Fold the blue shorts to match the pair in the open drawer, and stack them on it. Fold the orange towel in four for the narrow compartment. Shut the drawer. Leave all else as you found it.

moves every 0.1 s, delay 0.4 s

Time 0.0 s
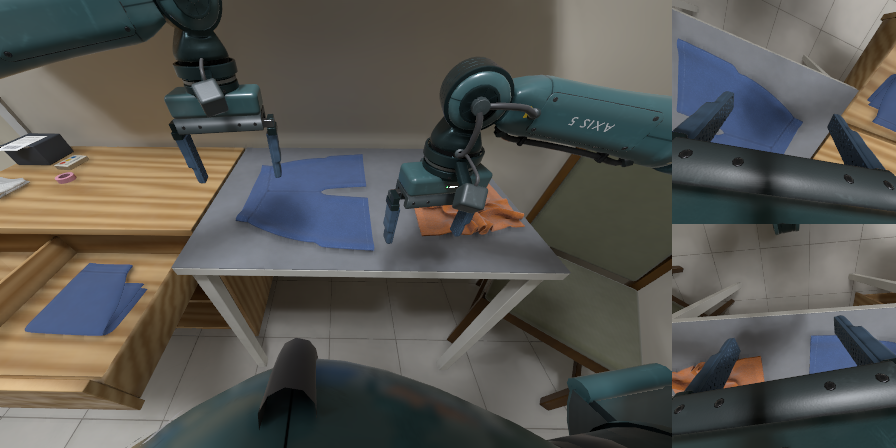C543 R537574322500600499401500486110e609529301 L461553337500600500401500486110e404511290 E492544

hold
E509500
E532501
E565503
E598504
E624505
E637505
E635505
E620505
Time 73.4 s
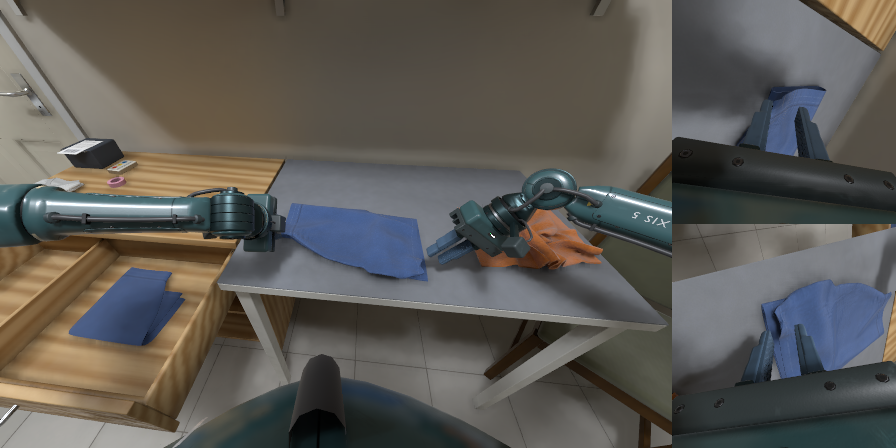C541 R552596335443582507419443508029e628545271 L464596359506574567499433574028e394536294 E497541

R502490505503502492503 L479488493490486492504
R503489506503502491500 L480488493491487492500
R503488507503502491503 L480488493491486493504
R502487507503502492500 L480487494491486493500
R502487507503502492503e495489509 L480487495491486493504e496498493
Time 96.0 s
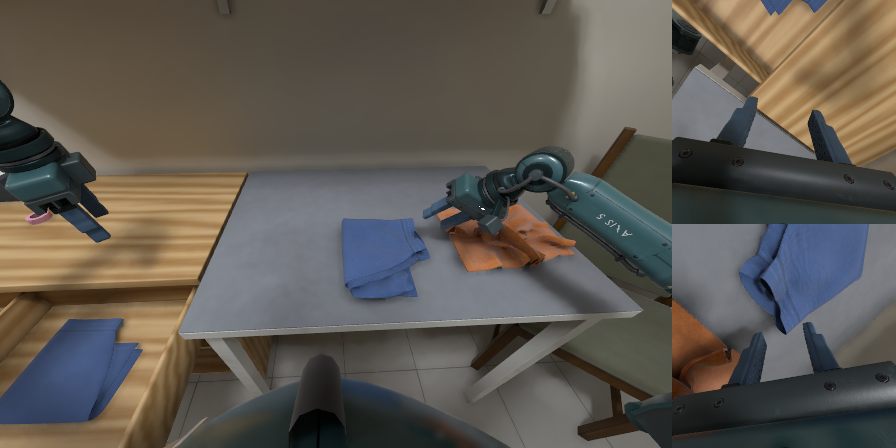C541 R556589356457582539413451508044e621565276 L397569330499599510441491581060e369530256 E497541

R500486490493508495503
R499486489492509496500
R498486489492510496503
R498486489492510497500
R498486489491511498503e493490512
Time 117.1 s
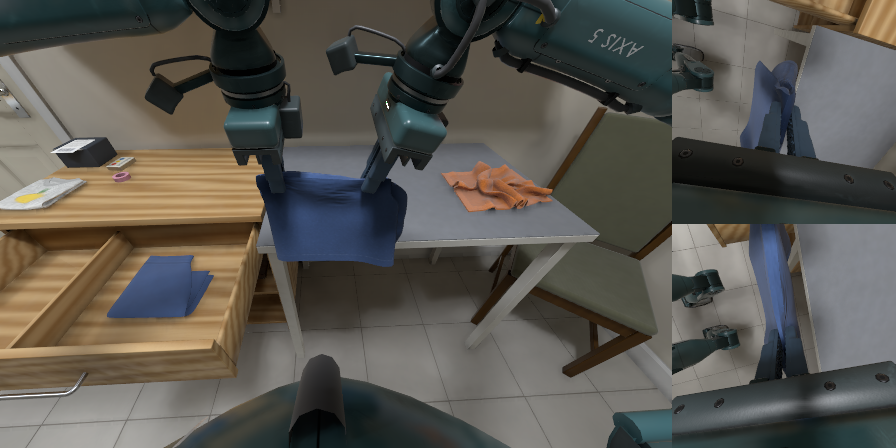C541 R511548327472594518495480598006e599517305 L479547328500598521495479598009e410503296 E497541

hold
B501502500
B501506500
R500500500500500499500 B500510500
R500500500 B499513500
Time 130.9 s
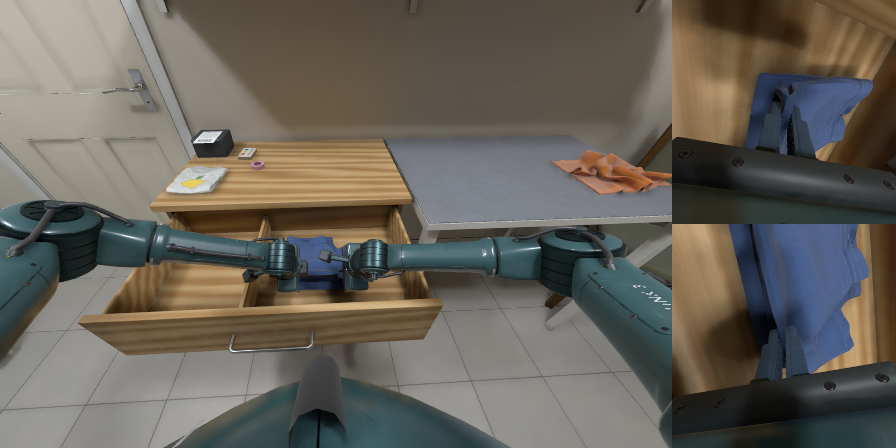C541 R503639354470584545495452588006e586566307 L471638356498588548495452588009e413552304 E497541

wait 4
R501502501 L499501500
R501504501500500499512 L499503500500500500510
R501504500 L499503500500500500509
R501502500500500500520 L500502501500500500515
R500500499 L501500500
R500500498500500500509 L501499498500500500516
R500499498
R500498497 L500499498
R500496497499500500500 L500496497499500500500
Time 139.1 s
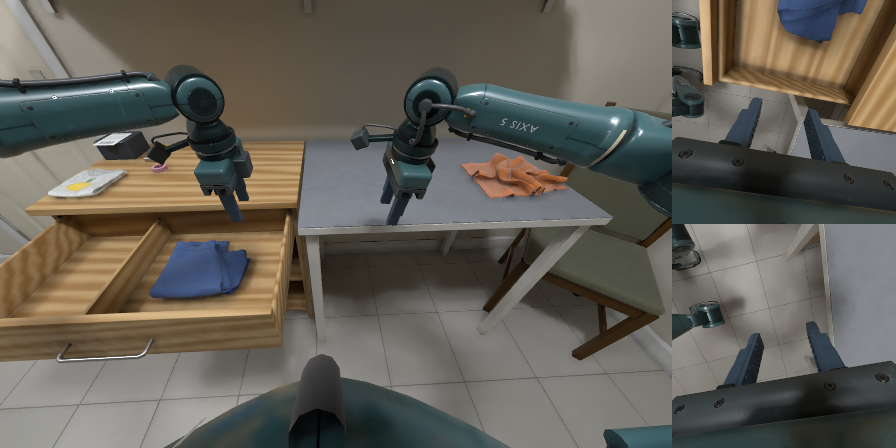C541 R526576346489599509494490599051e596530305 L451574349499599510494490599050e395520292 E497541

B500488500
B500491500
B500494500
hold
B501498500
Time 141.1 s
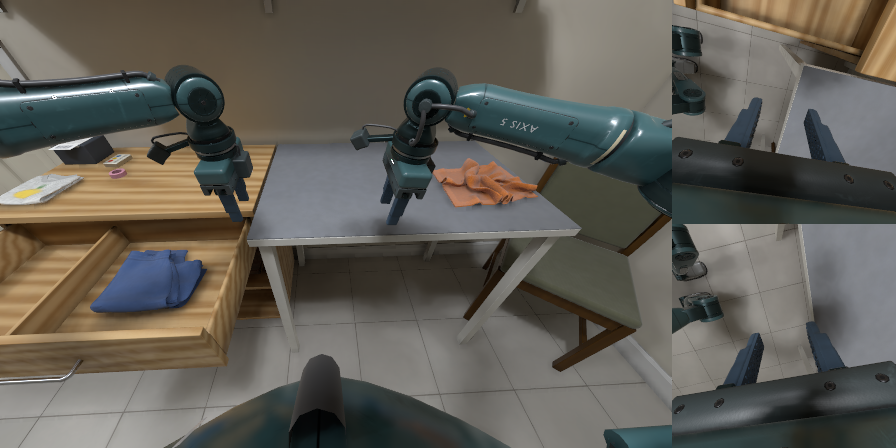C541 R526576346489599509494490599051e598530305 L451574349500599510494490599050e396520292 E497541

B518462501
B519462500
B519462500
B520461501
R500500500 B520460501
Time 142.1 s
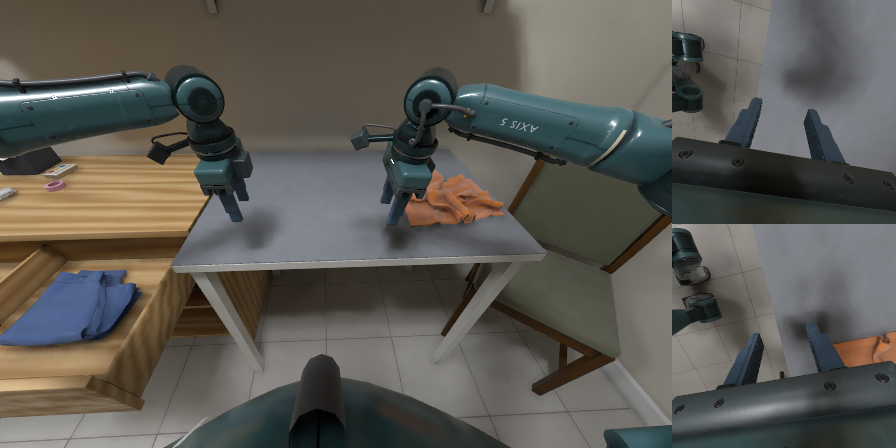C541 R526576346489599509494490599051e595530304 L451574349500599510494490599050e394520291 E497541

B517464500
B517465501
B516467501
B516469501
B515471500
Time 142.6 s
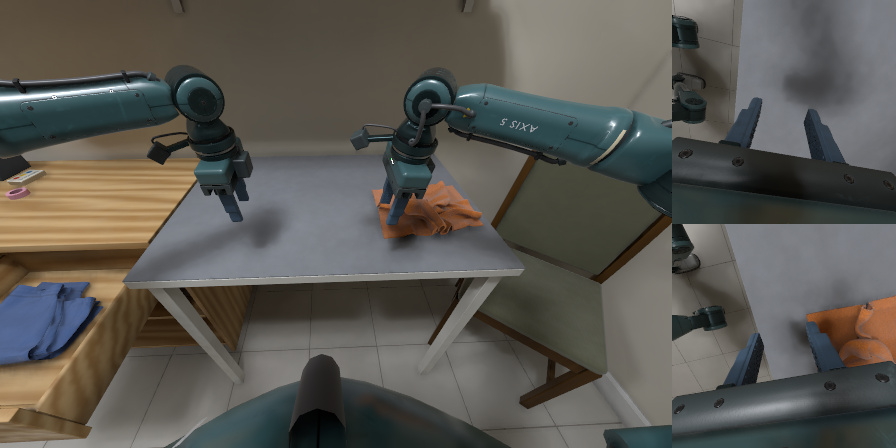C541 R526576346489599509494490599051e596530304 L451574349500599510494490599050e394520291 E497541

B513473500
B512475500
B511478501
B510480501
B508483500
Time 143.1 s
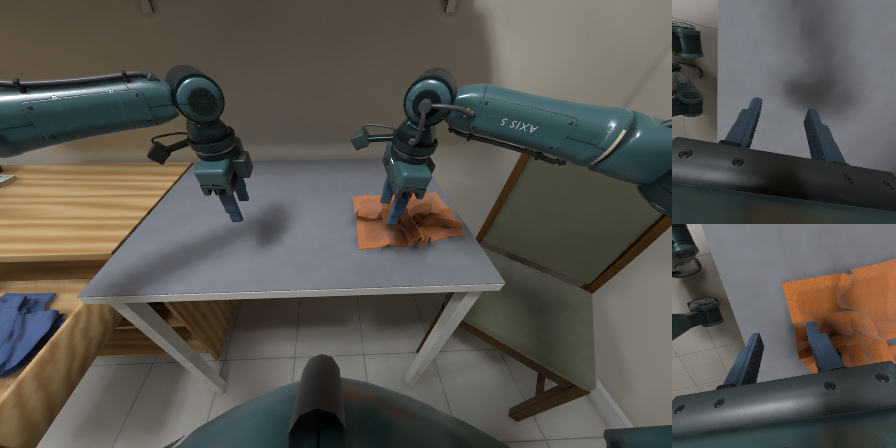C541 R526576346489599509494490599051e596530304 L451574349500599510494490599050e395520291 E497541

B507486500
B506488500
B505491500
B503494500
hold
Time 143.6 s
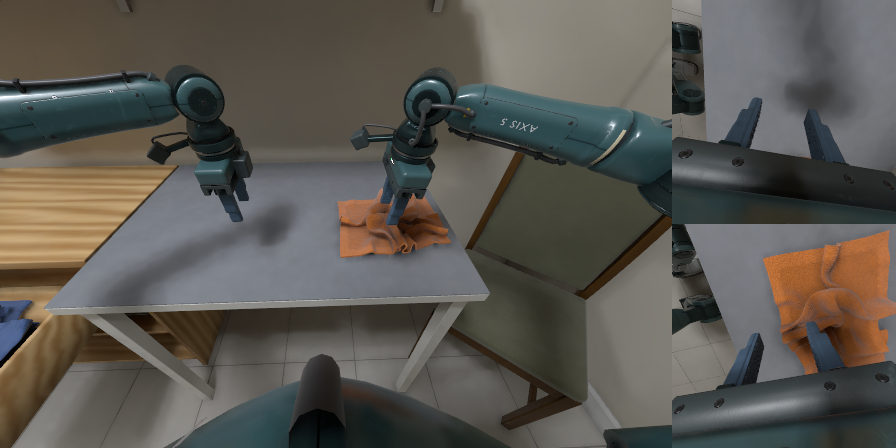C541 R526576346489599509494490599051e597530305 L451574349499599510494490599050e395520292 E497541

hold
hold
hold
hold
R503500500 L503500499
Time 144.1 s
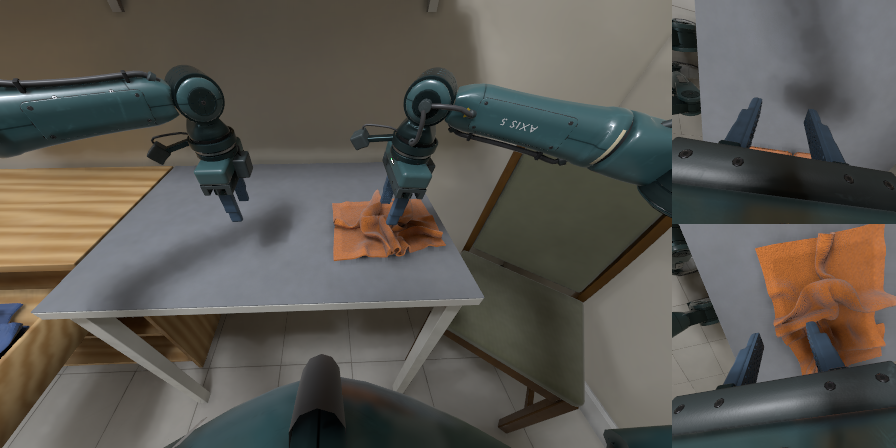C541 R526576346489599509494490599051e598530305 L451574349499599510494490599050e396520292 E497541

R507500500500500500497 L507500499
R512500501500500499500 L514501498
R517501501 L518501497500500500497
R521502501501501498500 L522503497
R523503501501501498500 L525504497501500500496
R523504501501501498500 L527505496501501500500
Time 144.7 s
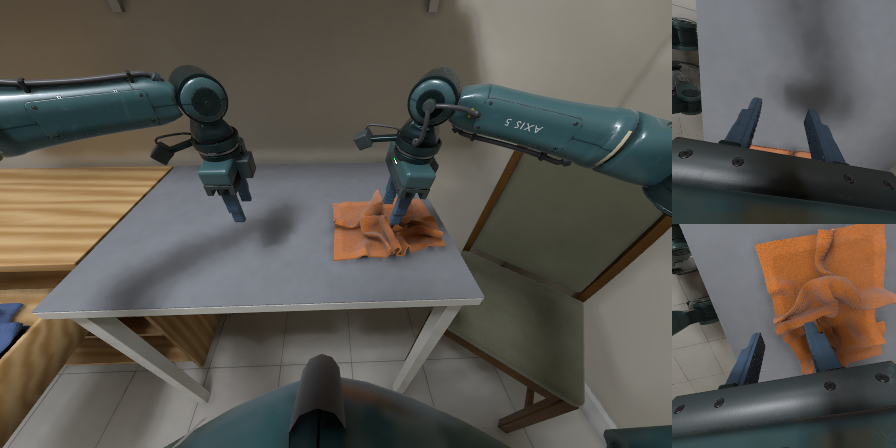C541 R528576346489599509494490599048e599530304 L454574349500599510494490599050e397520293 E497541

R523505501500500498496 L527505496
R522505501500500498500 L526507497e517498509
R521506501500501498494 L525508497500500500497
R519507501 L524509497
R518508501501500499500 L523509498
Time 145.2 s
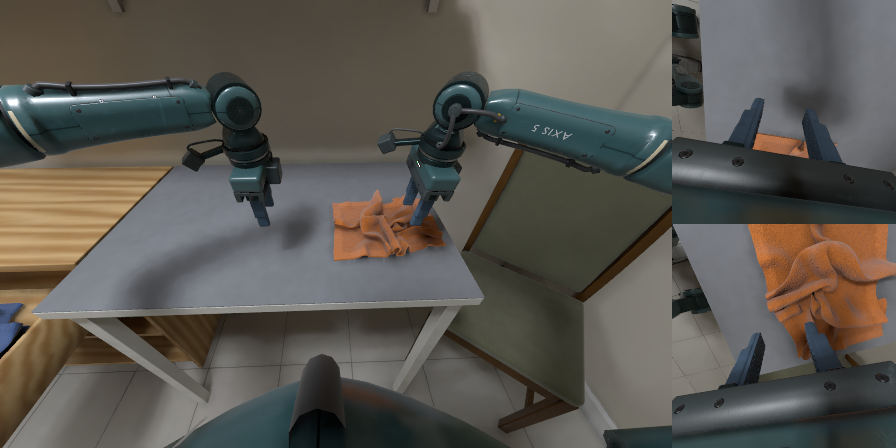C541 R540577347493599511495489599048e605531300 L466576347499599511495489599046e404520297 E497541

R517508501501500498500 L523510498501500500500
R516508501501500498496 L523510498501500500496
R515509502 L522511497
R514511502500500499500 L521512498e517502506
R513514503 L521513499501500500500
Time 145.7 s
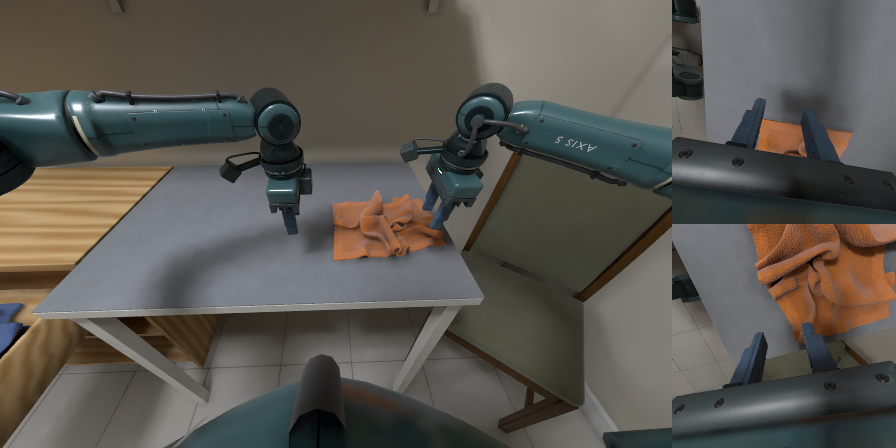C541 R550581348495599511495488599042e611533295 L480581345499599511495489599043e413521303 E497541

R512516505501500499496 L520514499501500500496
R511517506 L519517498
R510519507500501499500 L518519498
R508518507 L516517499
R506516505500500499500 L513515500501500500497
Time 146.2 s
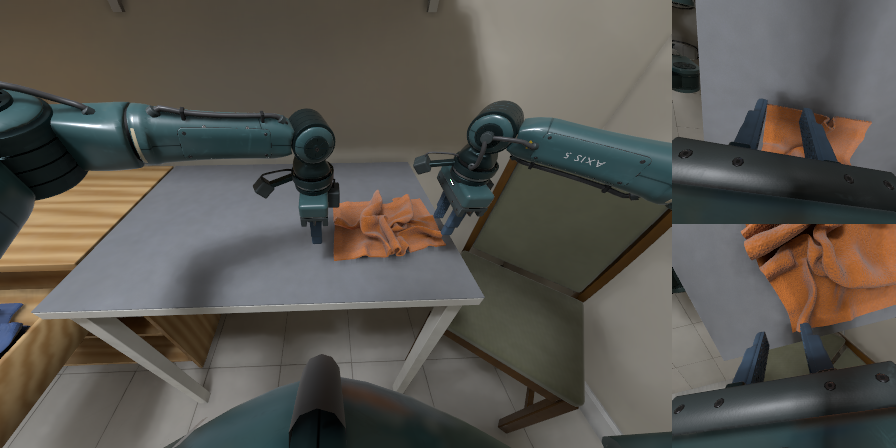C541 R558587349497599512495488599034e615536292 L492587344499599512495488599035e423523307 E497541

R504511504 L509511499
R502507502 L506507499
R500503501
hold
hold
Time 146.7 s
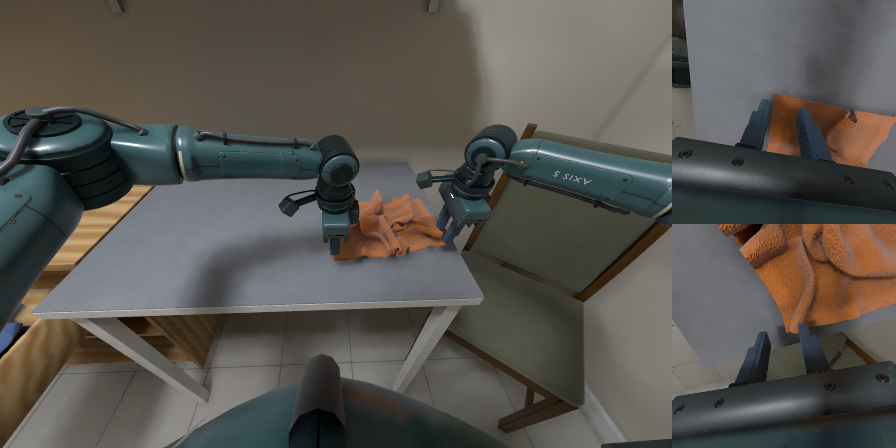C541 R562596352499599512496488599034e615539291 L500596344499599513495487599032e431528309 E497541

R500500500
L500500500
R498502498 L500501501
R495504495500500500497 L501502501
R492506493 L502504501
R490508493e499498502 L503505501500501499500
R491509494e498499502 L503506502
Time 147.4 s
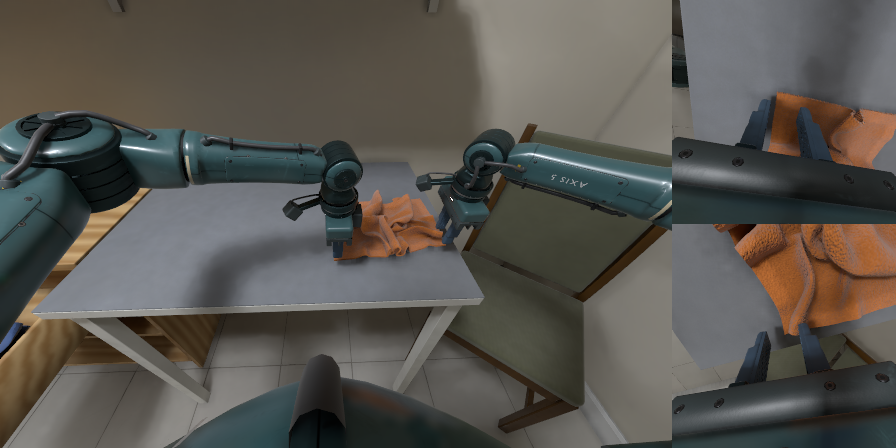C541 R563598352499599513495487599034e615540291 L501598344499599513495487599032e433529310 E497541

R494508497 L503506502
R497509499 L503506501499500500500
R498509501 L502505501
R499509502 L501505501
R500507504 L501506501
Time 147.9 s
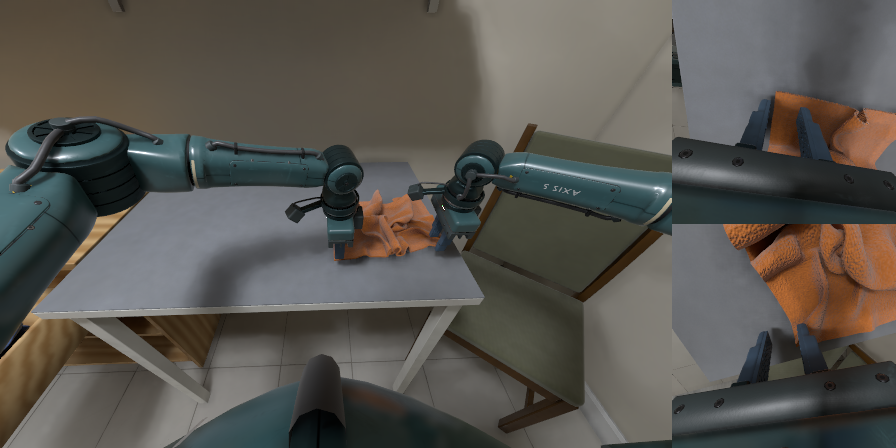C541 R559601349499599513495487599031e615540292 L502600344500599513496487599032e434530310 E497541

R501505505 L500506501
R500502506 L500505500
R499501507 L500504500e501499500
R500500507 L500505500e501499500
R500501505 L500504500
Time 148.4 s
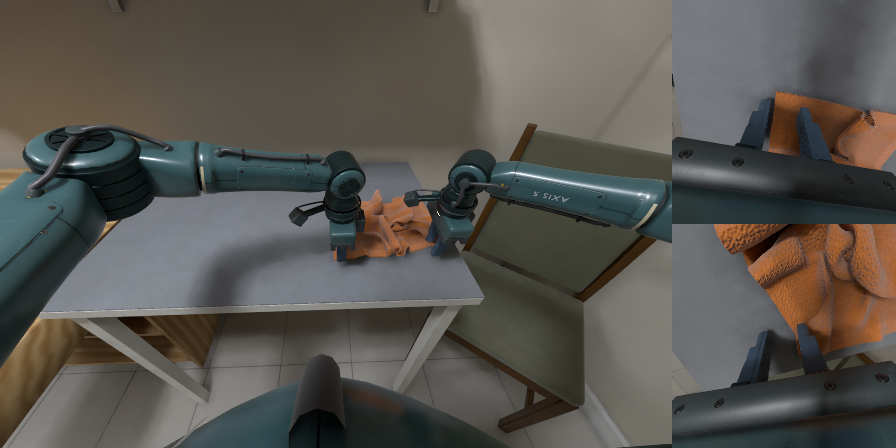C541 R558606350499599513495487599031e614542293 L503603345500599512496488599032e435532310 E497541

R500502503 L500504500
R500503502 L500504500
R500503501 L500504500
R500504501
R500504500 L500503500
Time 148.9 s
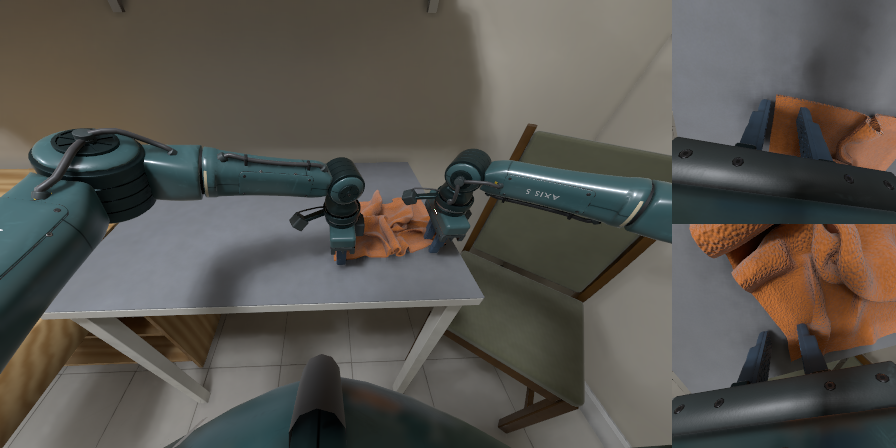C541 R558607353499599512495488599031e612542294 L503606345500599512496488599032e435533310 E497541

R500503500
R500503500500500500500
hold
hold
R500502501501500500496 L500502501502500500495
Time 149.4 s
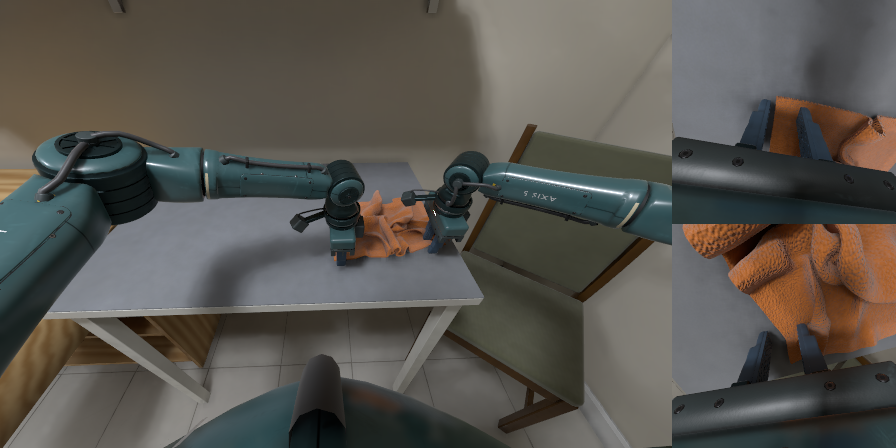C541 R558608354499599513495487599030e612543295 L503606345500599512496488599032e436534311 E497541

R500502502502500500492 L500502502503500500491
R500502503502500500500 L500502504503500500500
R500502502502500500496 L500502504503500500495
R500502503503500501500 L500502505504500500500
R500502502504500501496 L500502505505500500496
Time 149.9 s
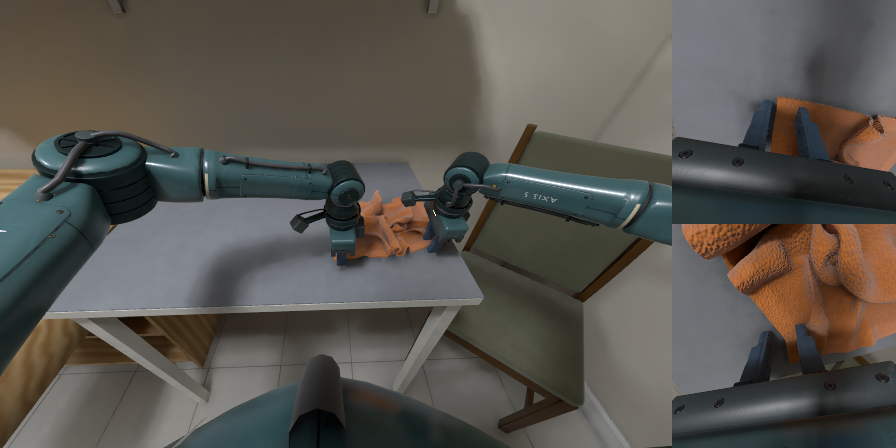C541 R558608354500599515495485599023e612543295 L503606345500599514496486599024e436534311 E497541

R500501503504500500500 L500502505506500500500
R500502502505500500496 L500502504506500500495
R501502503506500500500 L499502505507500500500
R501502503507500500497 L499502505508500500496
R500502504506500500500 L499502505507500500500
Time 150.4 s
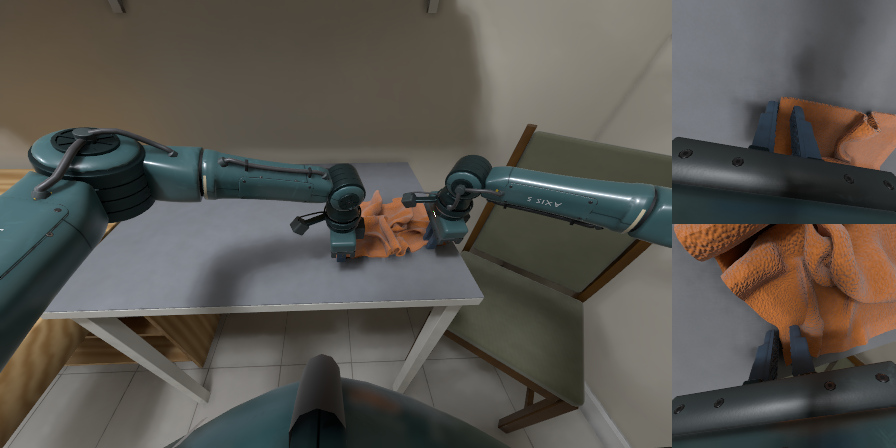C541 R558608355499598521496479598015e613543294 L503606346499598519496481598016e435533311 E497541

R500501503504500501500 L500502505505500500500
hold
R500502502501500500500
L500502503
R500502502 L500502503501500500495
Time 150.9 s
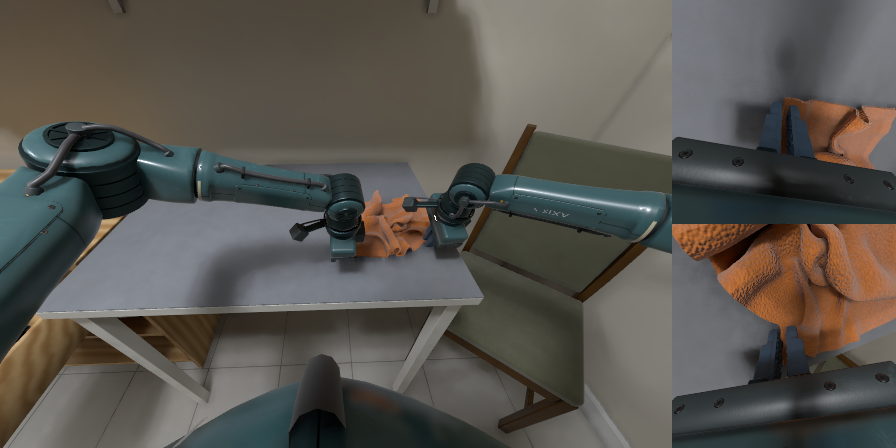C541 R558607356499595532496468595008e615544292 L503606347499595531496469595007e435532311 E497541

hold
hold
hold
hold
hold
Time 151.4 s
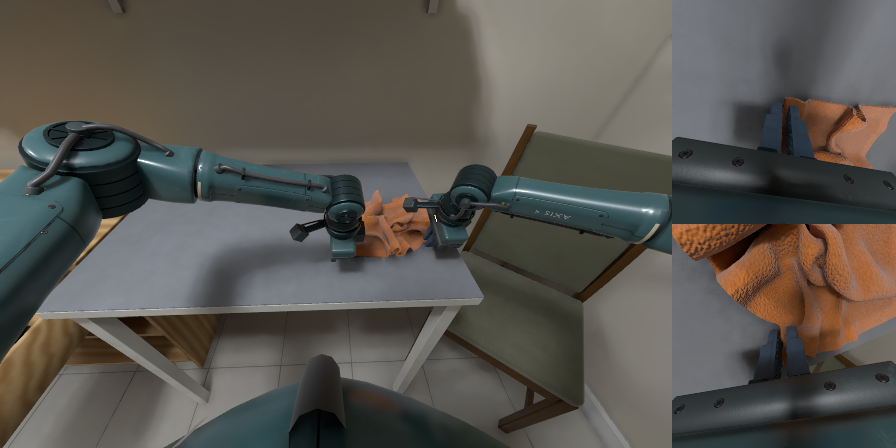C541 R558607357499594533496467594008e616544291 L503606348499595532496468595007e435531310 E497541

L499503501499500500500
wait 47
R500499501 L499500500
R500495500 L498497500
R500492499 L498494499
R500491498500500500495 L498492498
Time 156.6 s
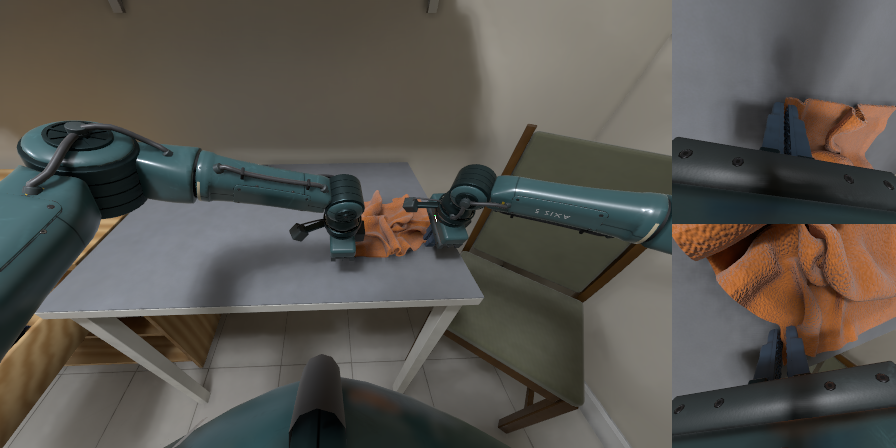C541 R558607357499594533496467594008e615544291 L503606348499595532496468594003e435531310 E497541

R500490497 L498490497e497490498
R500490496 L498489498
R500491497 L499491499
R500493498 L499493499
R500496499 L499496499
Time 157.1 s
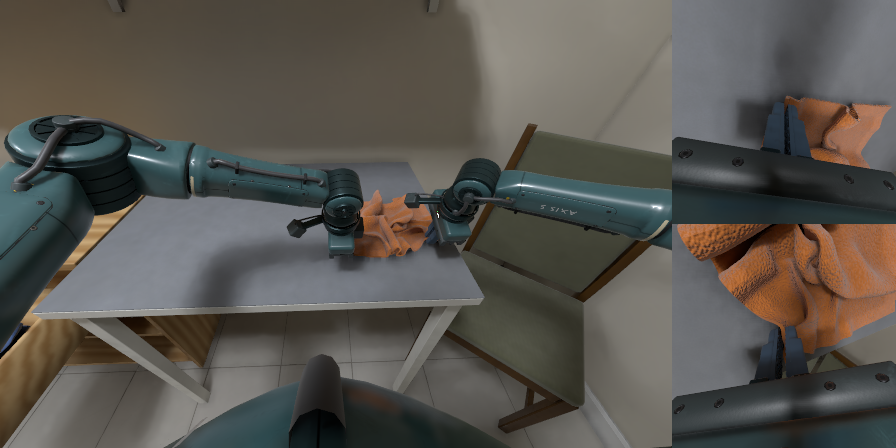C541 R558604356499594533496467594006e616543290 L502603347499595532496468595002e433530310 E497541

hold
hold
hold
hold
hold
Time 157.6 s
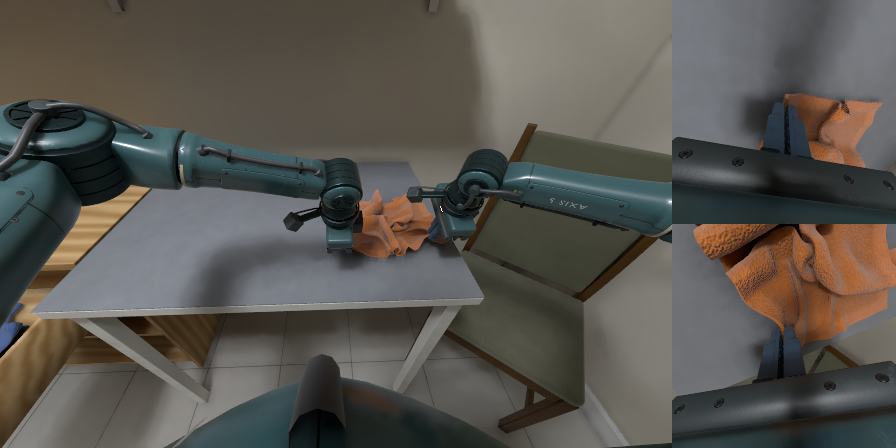C541 R558600355499594533496467594002e617541289 L502599347499595532496468595002e432526309 E497541

R500500500 L499500500
R499499500 L497499500
R499498499 L494498499
R498497498 L491498499
R497495498499500500500 L489497498
R497495498 L487497498499499500500
R496494498499500500500 L485496498
R496494497499500500500 L484495498
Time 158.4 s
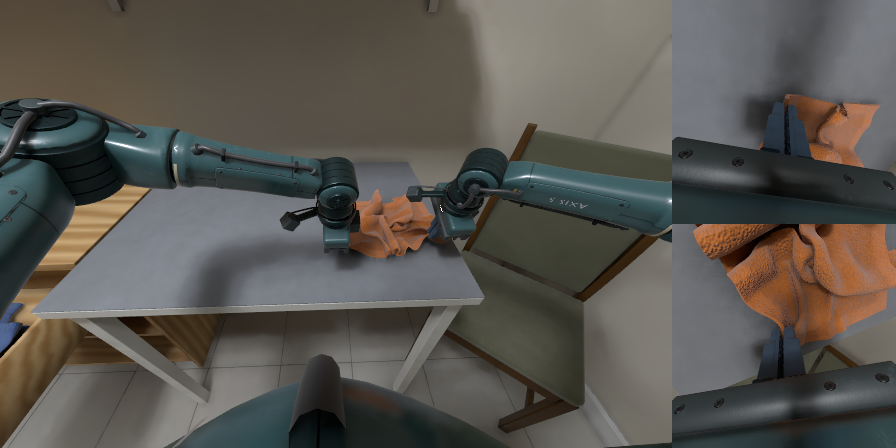C541 R557599354499595533496467594002e617541289 L500598347499595532496468595002e431526309 E497541

R495493497 L484495498499500500500
R495494497499500500500 L483496498
R496494498 L483496498
R496494498 L483495498
R496494498 L484494499
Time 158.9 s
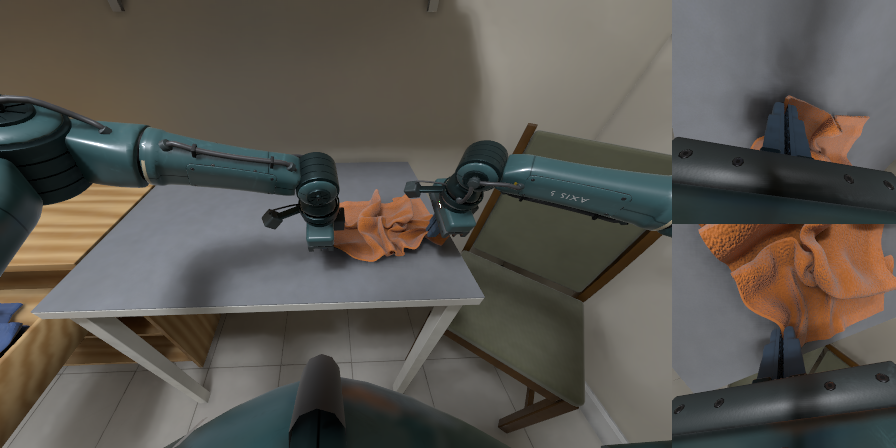C541 R555596353499595531496469595002e616540290 L492596346499595531495469595002e424525307 E497541

R495494498499500500500 L484495499499500501500e487494494
R495494498 L484495499e486493493
R495495498 L484495499
R495495497 L484495499
R495494498 L484494499
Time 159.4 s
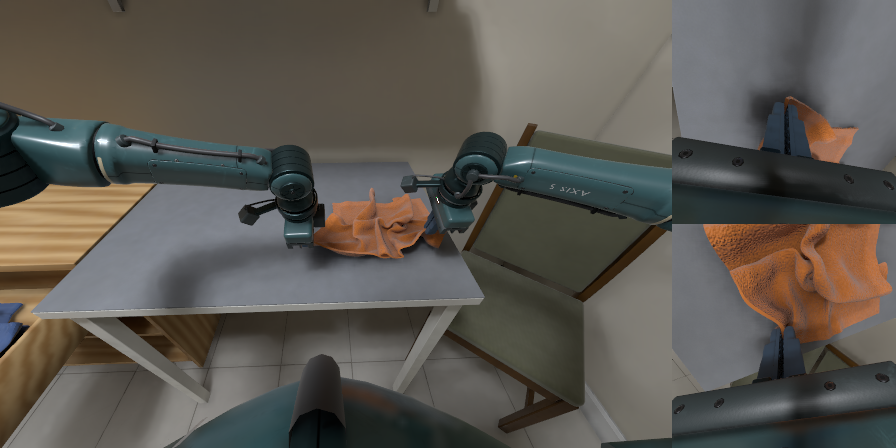C541 R553593352499595530496470595002e615539291 L483593345499595530495470595002e415523304 E497541

R495494498 L484493499
R495494498 L484494499
R495494498 L484494500
R495494498 L484494500
R495495498 L484494500
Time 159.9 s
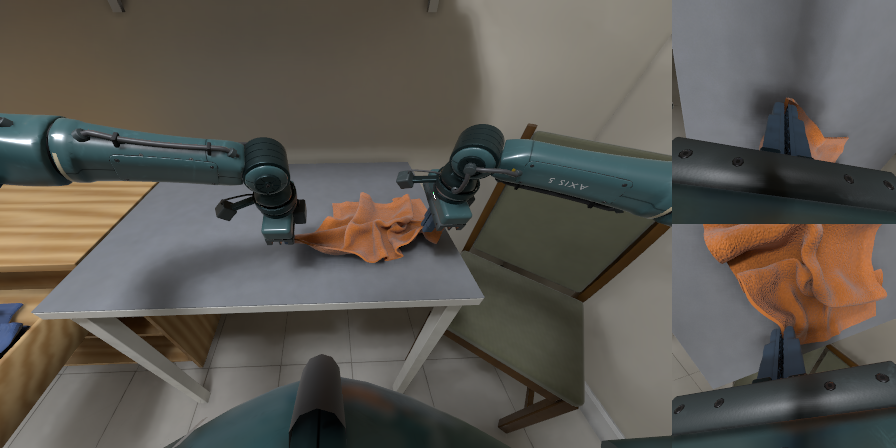C541 R550590351499596529496471595002e614538293 L474591344498595530496470595002e408522300 E497541

R495495498 L484494500
R494495499 L484493500
R494494499 L485493500
R495495499 L485494501e490496491
R496495498 L486494501
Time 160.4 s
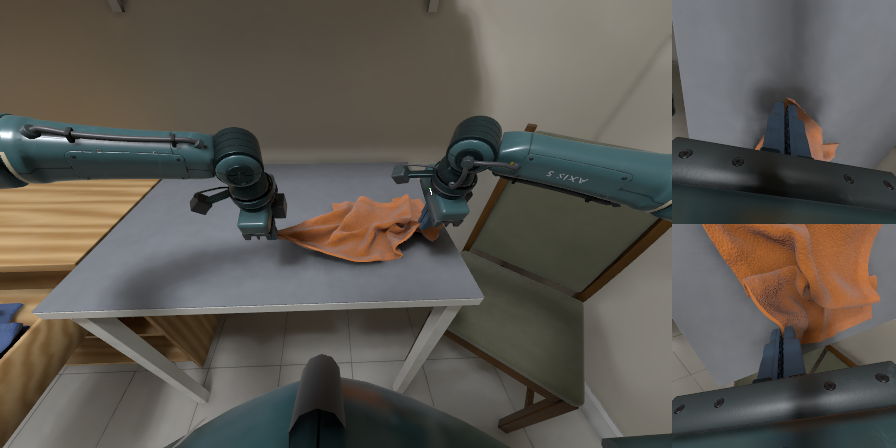C541 R548587350499596529496471595002e613536294 L466587344498595530496470595002e400521296 E497541

R496496499 L489495501
R496497499 L491496500
R497498500 L494497500
L496498500
R500499500
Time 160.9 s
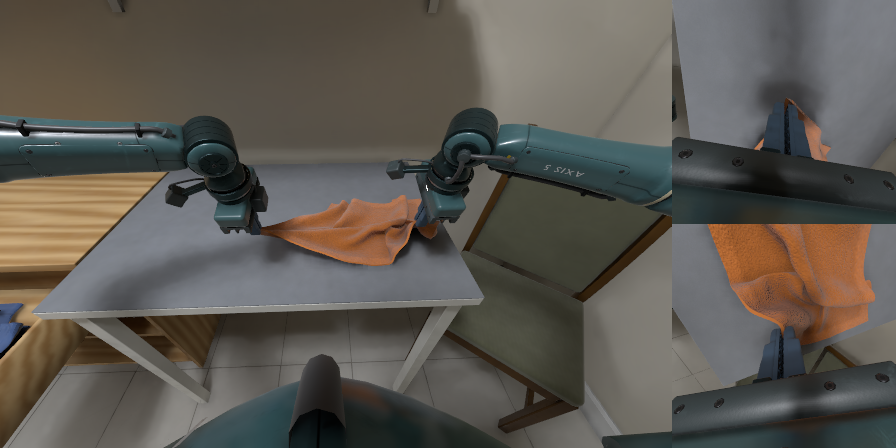C541 R545584349499596529496471595002e611535295 L458584344498595530496470595002e394520291 E497541

hold
hold
hold
hold
hold
R499499500 L499498500
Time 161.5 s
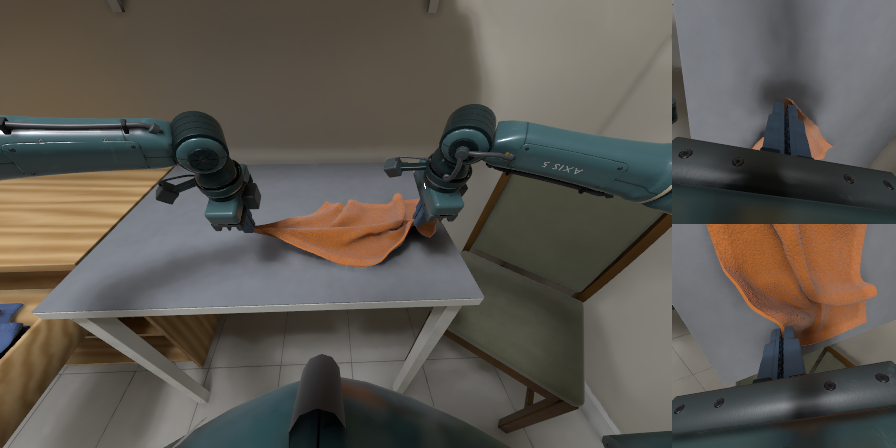C541 R544583349499596529496471595002e610535296 L455583344498595530496470595002e392520289 E497541

R498496500 L498496501
R497492501 L496493502
R497490502e497492502 L494490502
R496487503 L492487503499500499500
R495484503499500500500 L490485503
R494482503 L489483503
R494481504499500500500 L490482503499500501500
R494481503 L490481504
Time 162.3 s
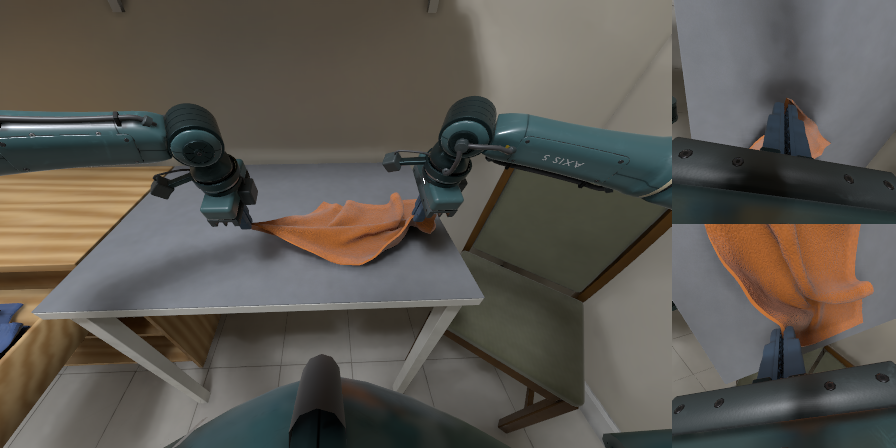C541 R543581349499596529496471596002e609533297 L454580345498596530496470595002e392519288 E497541

R494480503499500500500 L490480503499499500500
R494480502498500500500 L490480502
R495480502 L491480502499500500500e499491494
R496479502499500500500 L491480502498500500500
R496480500 L492480501
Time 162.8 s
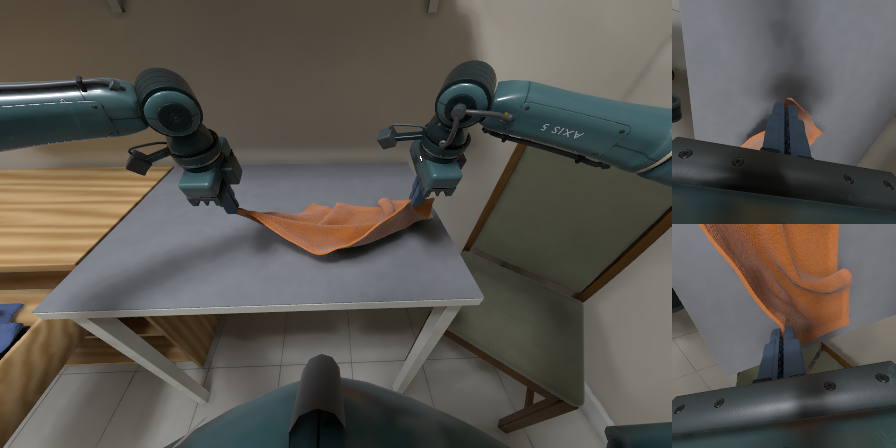C541 R540571351499596528496472596002e606529299 L448571347499596528496472596002e390517285 E497541

R495480500499500500500 L492480500499500500500
R495480499498500500500 L492480499499500500500
R496479499498500500500 L493479500498500500500
R497479499 L493479500
R497480500498500500500 L494479499498500500500
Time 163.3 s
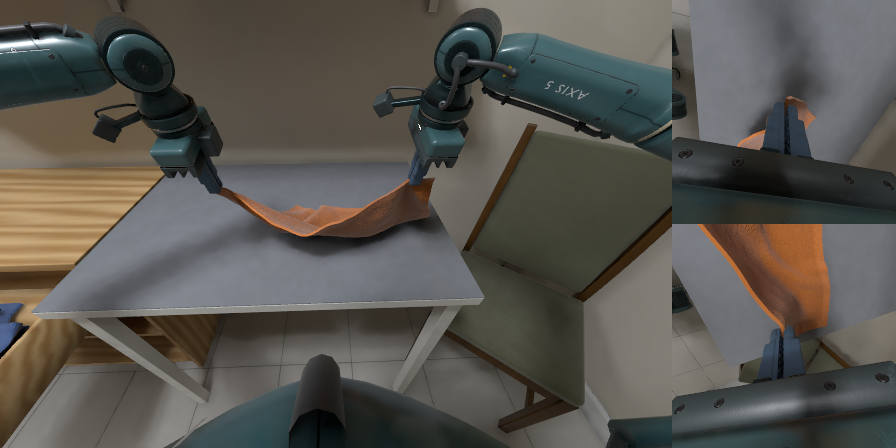C541 R537561352499597526496474597002e601524301 L444561347499597525495475597002e389513282 E497541

R496479499498500500500 L493479499
R496480499498500499500e491486500 L493480499498500500500e503490497
R497479499498500500500e492481498 L494479499
R497479499498500500500e493480496 L494479499498500501500
R497480499498500500500e492483497 L494479499498500500500
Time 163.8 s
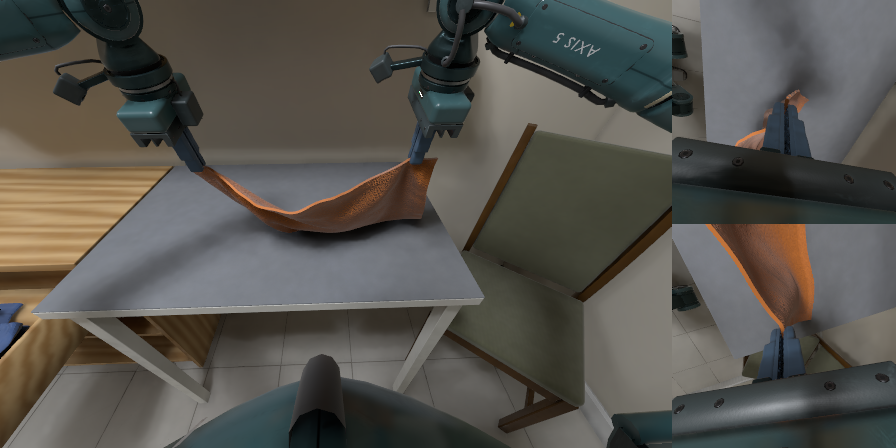C541 R535549352498597522496477597002e597519303 L439548347499597523495477597002e389510281 E497541

R497480499e491484497 L495479499498500500500
R497480498498500500500e491482495 L495478499498500500500
R498480498498500500500e492480493 L496480499
R499482499498500500500e492482494 L496482499498500500500
R499485499e493487496 L497484499
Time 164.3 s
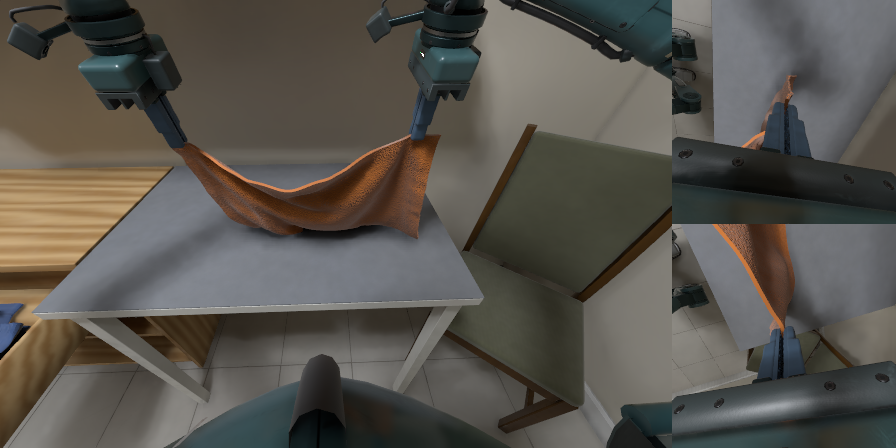C541 R533538351499598519495481598002e593510302 L436537346499598519495481598002e391505280 E497541

R499488499499500500500 L498487499
R499491499499500500500 L498491499499499500500
R499495500e496494498 L499495500
R500498500 L500498500
L500499500
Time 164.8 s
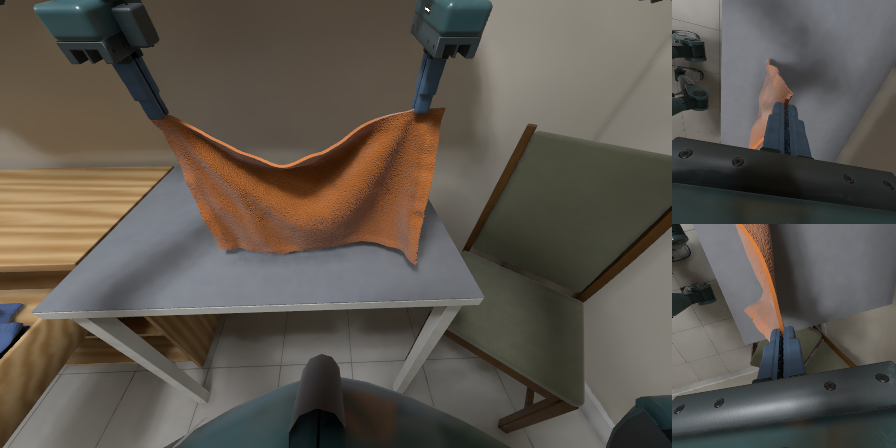C541 R532528351499599516495484599002e588501299 L434527346499599516496484599002e394501280 E497541

hold
hold
hold
hold
hold
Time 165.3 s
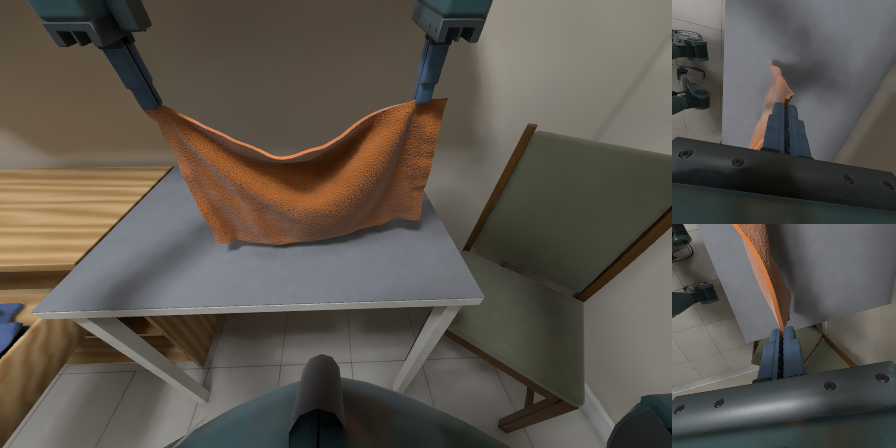C541 R532525350499599515495485599002e587498298 L433524346499599515495485599002e395500280 E497541

hold
hold
hold
hold
hold
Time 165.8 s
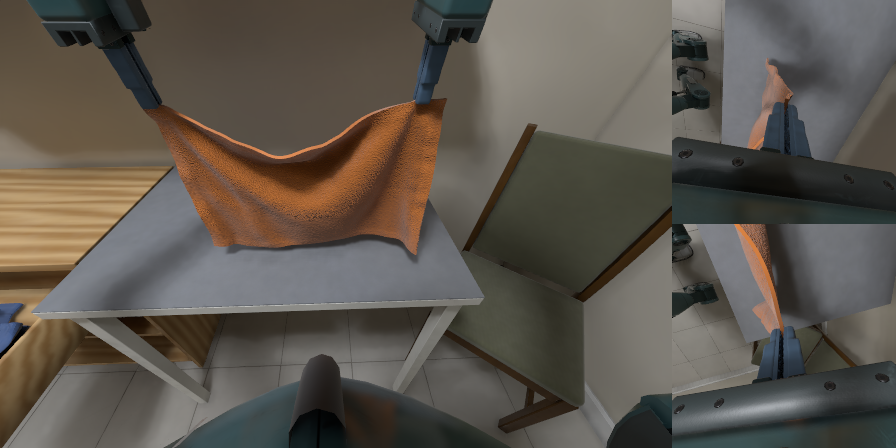C541 R532525350499599515495485599002e587498298 L433524346499599515495485599002e395500280 E497541

hold
hold
hold
hold
hold
